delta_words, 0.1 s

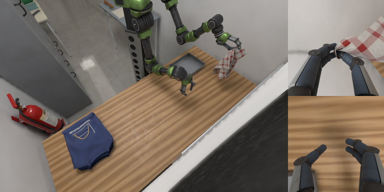R 271 907 582, 20 94 -27, -81 1 -59, 49, tips 0 -33 145, 12 32 147, -12 32 147. L 591 659 761, 73 17 -66, -17 98 7, 0, tips 0 4 145, 12 -5 148, -12 -1 145. Base. Camera 1049, -7 85 52, 100 8 0

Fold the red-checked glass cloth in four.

R right 0 open 1t500500500i500500500m500500500 L right 0t500470480i500527485m500521488 B500500500
